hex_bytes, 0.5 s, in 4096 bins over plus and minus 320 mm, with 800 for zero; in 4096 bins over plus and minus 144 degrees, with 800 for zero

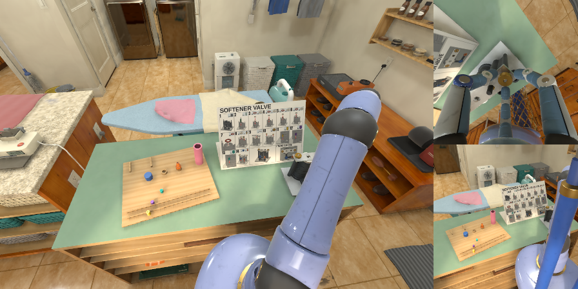R 482 588 524, 0 100 -1, 38 -1 -92, 34, tips 0 -25 147, 21 13 147, -22 12 147. Base. Camera 750, 0 72 69, 100 0 0

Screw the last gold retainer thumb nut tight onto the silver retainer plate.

7F97F57FB801805486C35800800800800800800800800800800800800
